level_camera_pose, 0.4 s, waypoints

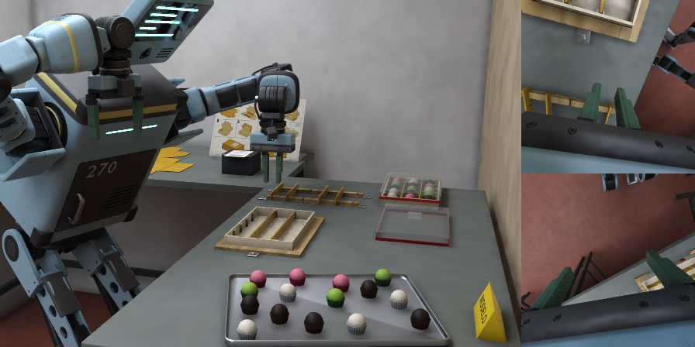R -312 213 1388, 0 100 0, 59 0 81, 110. L 34 376 1649, 0 100 -1, -96 0 27, 22. Base. Camera 458, 0 22 98, 100 -1 0
R422553597500600500559500581110 L509594662500600499404500527022 B500500500

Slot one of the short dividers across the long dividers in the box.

L512601692500600500404500528022
